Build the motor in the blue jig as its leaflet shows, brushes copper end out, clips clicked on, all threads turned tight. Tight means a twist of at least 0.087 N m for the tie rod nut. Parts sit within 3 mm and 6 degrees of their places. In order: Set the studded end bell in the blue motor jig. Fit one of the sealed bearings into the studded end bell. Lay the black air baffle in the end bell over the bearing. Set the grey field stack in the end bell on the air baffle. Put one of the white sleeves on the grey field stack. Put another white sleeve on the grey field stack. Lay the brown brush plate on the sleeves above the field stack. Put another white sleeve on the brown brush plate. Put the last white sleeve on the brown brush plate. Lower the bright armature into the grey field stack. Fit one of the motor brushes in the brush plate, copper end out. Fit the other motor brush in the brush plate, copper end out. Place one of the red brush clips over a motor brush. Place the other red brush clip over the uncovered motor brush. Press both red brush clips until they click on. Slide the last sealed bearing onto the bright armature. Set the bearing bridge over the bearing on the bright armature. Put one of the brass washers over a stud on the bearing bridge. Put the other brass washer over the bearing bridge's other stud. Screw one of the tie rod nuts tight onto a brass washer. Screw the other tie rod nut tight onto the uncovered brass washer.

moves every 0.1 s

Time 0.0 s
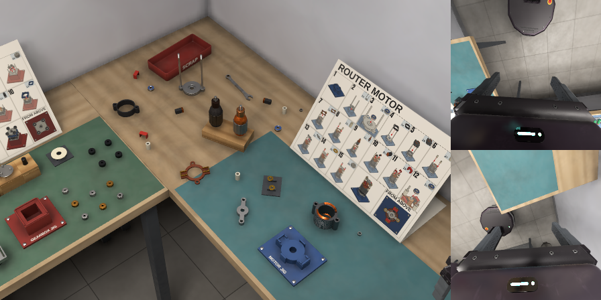C549 R605733369500600500592500539110e616662294 L498740326500600500408500461110e457650256

R499499498 L499499498
B501501498
B505504493
L499500499 B510509486
B515514478
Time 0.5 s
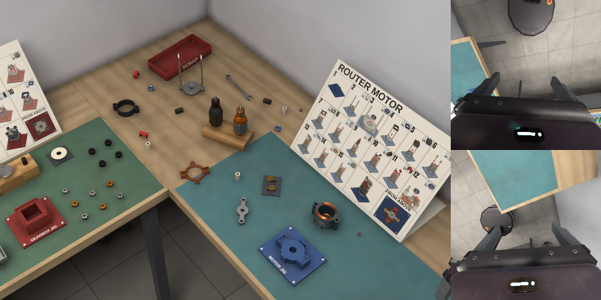C549 R606733368499600500593501536110e615662293 L497740328499600500407499464110e455650258

R497499500 B519518472
B523521466
B528524459
L501499498 B533528452
B536531447
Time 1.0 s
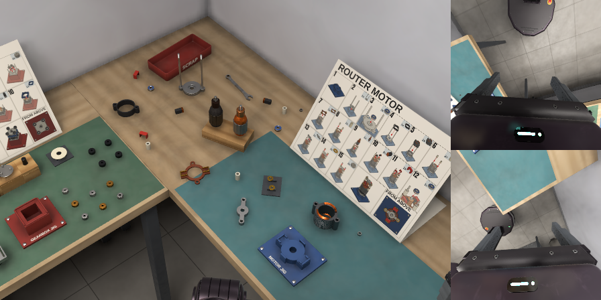C549 R608733364500600500598500522110e605662289 L494740341500600500402500479110e443650277

B539534443
B543536438
B547539434
B549541430
B551542427
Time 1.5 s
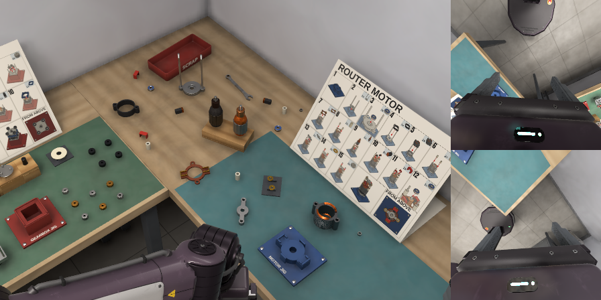C549 R608733358500600500600500499110e588662285 L492740361500600500400500501110e427650313

B553543424
B554544423
B555545422
B556546421
B555546421
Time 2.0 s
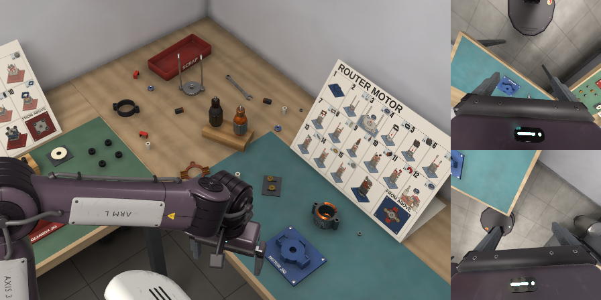C549 R607733349500600500594500467110e567662286 L499740389500600500406500533110e422650360

B554545422
B554544424
B553542426
B550541428
B548540431
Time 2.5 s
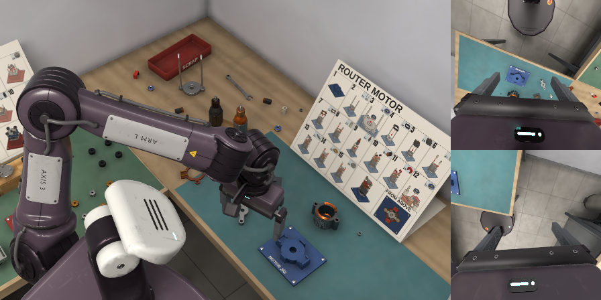C549 R605733342500600500583500444110e547662292 L510740409500600500418500557110e430650405

B545538435
B542535439
B538533444
B534530450
B531527455
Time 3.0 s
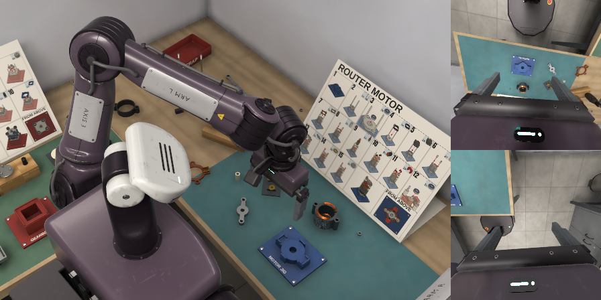C549 R601733337500600500566500425110e533662301 L525740425500600500434500575110e445650438

B527523461
B522519468
B517515475
B512512481
B508508487
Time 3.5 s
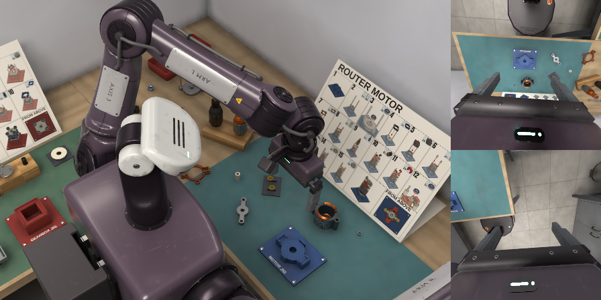C549 R599733334500600500558500419110e527662307 L533740430500600500442500581110e455650453

hold
hold
hold
hold
hold
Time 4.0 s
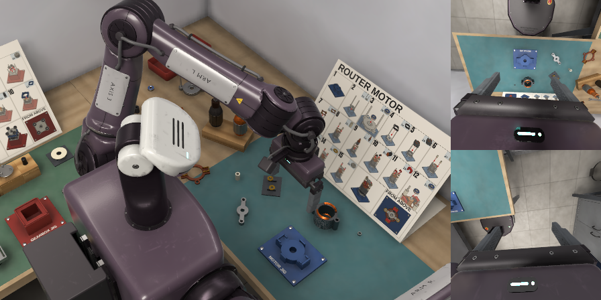C549 R599733334500600500558500418110e527662307 L533740430500600500442500582110e456650454

hold
L498501509500495500487
L498502517499489501500
L499505531498481502500
L499507544497473502500
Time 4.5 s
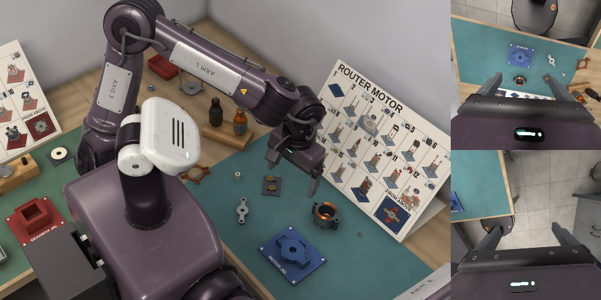C549 R599733334500600500558500418110e527662307 L533742440498600498426500567097e456651458

L498508552496468502500e503513532
L498508556496466502500e503517536
L497509557496465502500e501520539
L495509555496465501500e498523539
L494509555496464500500e494527540
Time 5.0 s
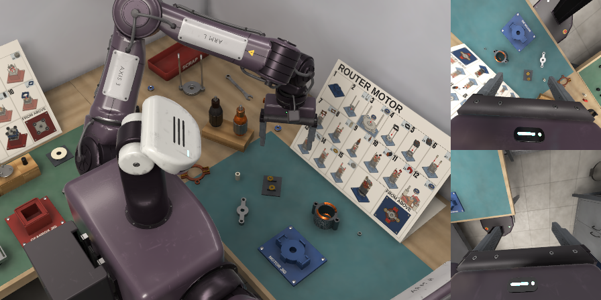C549 R599733334500600500558500418110e527662307 L533747471499599488400500507097e455661479

L493509555496464500500e491528537
L491509555496464499500e487527533
L490510555496464499500e484528530
L488510554496464498500
L486509554497464497500
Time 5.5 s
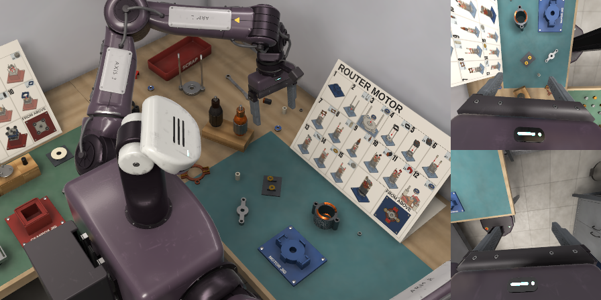C549 R599733334500600500558500418110e527662307 L528753501512598482420499441097e446676497

L483509553497463497500
L481509552497463496500
L478509551498463496500
L477509550499463495500e471526512
L475510549500464495500
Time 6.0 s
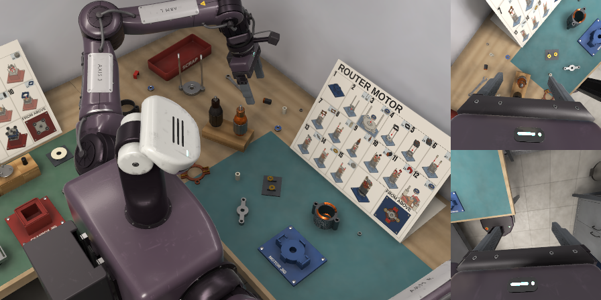C549 R598733334500600500558500418110e527662307 L518758530530595493478500402097e429689506

L472510548500464495500
L470509546500463495500
L469508545501463495500
L468508544502464496500
L466509543503465496500
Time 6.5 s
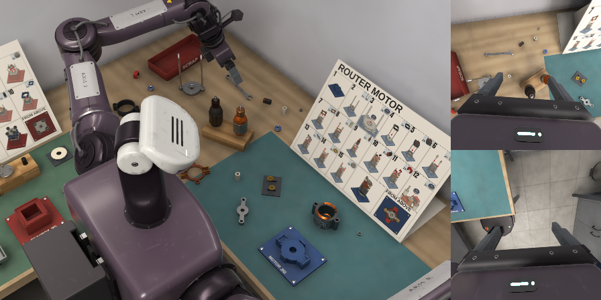C549 R598733334500600500558500418110e527662307 L501763556535592517546499411097e414701507

L464509543503465497500
L463509542503464497500
L463509540504465497500e495512501
L463508539504466498500e500509502
L463508538504467499500
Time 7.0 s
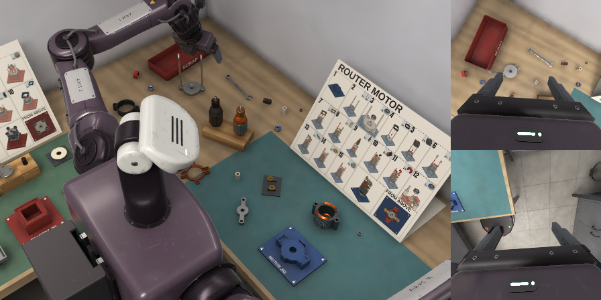C549 R598732335500600500558500418110e527662307 L483768578521589540589499454097e408708507

L467507534505470499500
L476504524504478499500
L485502514502486500500
L493500506501493500500
hold
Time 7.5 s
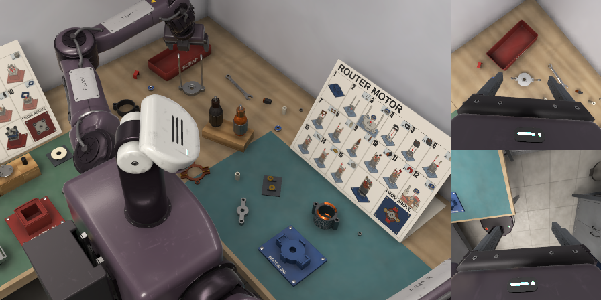C549 R598733335500600500558500418110e527662307 L471771590506587549599499489097e411708508

hold
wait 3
L499499498
L499498497
hold
hold
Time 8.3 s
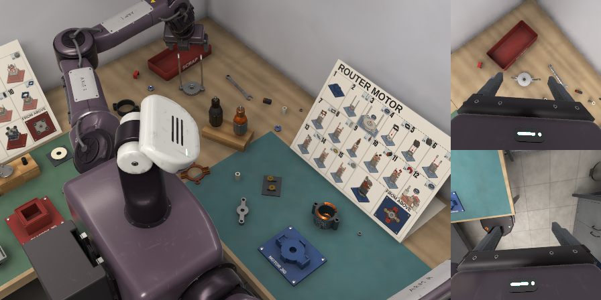C549 R598733335500600500558500418110e527662307 L471771590506587549599500489097e411709508

hold
L500503500
L500507500500499500500
L500512501
L500516501501498501500
L500517500
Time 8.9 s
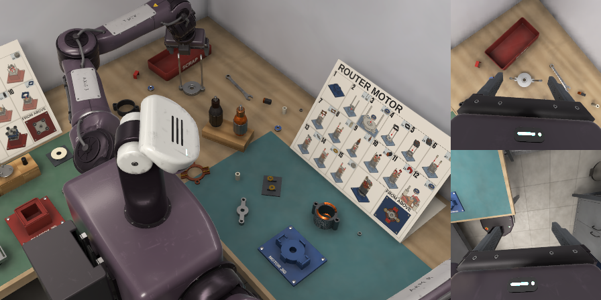C549 R598733335500600500558500418110e527662307 L472776590504587550600500491097e412709508

L500515499
L499511499
L499506499
L499502498
hold
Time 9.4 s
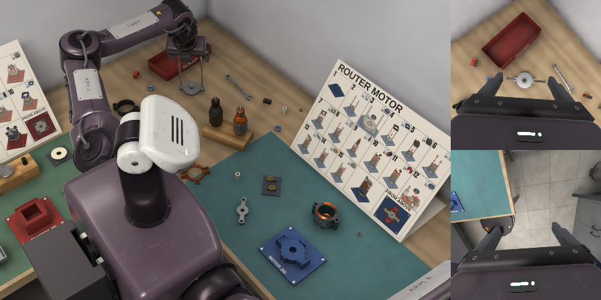C549 R598732335500600500558500418110e527662307 L472782591504587550600501491097e413711509

L499499499
L500499499500500500460
L500499499500500500460
L499499499500500499460
L499499499500500499460
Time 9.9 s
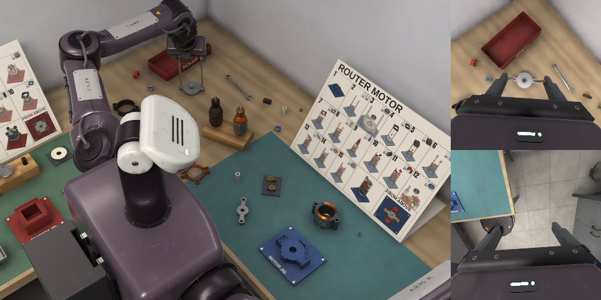C549 R598733335500600500558500418110e527662307 L472782591504587550600500492075e412711509

L499498499500500500460
L500498499500500500490
L500498499500500500490
L500498498500500500490
hold
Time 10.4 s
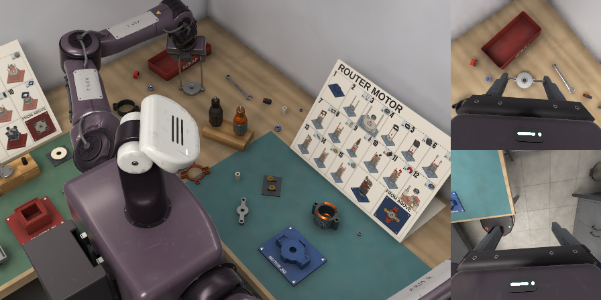C549 R598733335500600500558500418110e527662307 L472782591504587550600500492075e413711509

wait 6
L499498499
hold
hold
hold
L500493498
L501488497501500500500
L507483491502502500500
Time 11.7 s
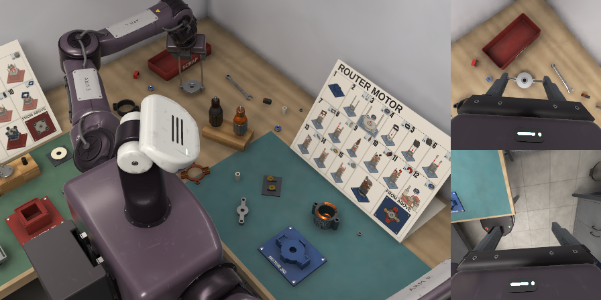C549 R598732335500600500558500418110e527662307 L472780590504587550600500492075e412710509

L514481484504503500500
L524481475506504499500
L532485467507505499500
L537488463508507499500
L538491460508508499500
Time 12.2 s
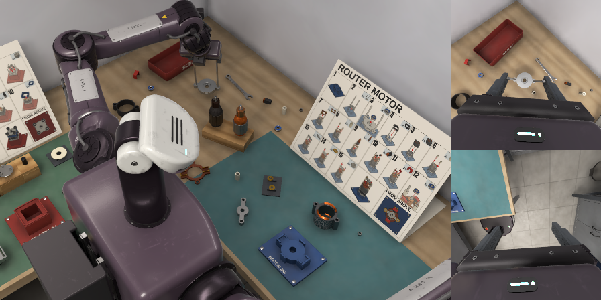C549 R598732335500600500558500418110e527662307 L486772576510580559598500482075e410710508

L538493459508507498500
L537495459508507498500
L536496458507507498500e520490504
L535497456506508498500e523488504
L533497456506508498500e526490504
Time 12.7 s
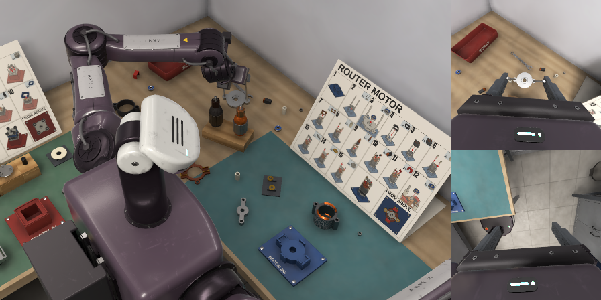C549 R598733335500600500558500418110e527662307 L507769553522570567595500469075e418706510

L531498455505508498500e530489503
L530498454504508498500
L528498453503507499500
L526498451502507499500e540486498
L525498450501508499500e540479493
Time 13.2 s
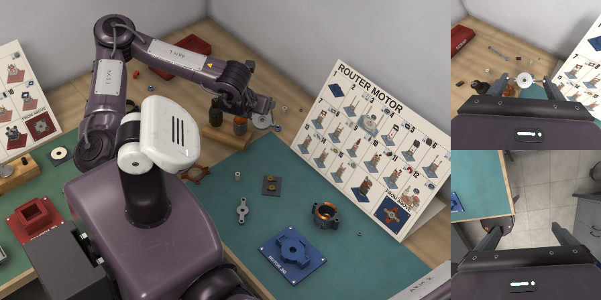C549 R599733334500600500558500418110e527662307 L523769527534565568590500455075e436700510

L522498449500508500500e541472487
L519498448499508501500e543467480
L516498447498508501500e540468476
L514498447497507501500e537470473
L512498447497507502500e535472469
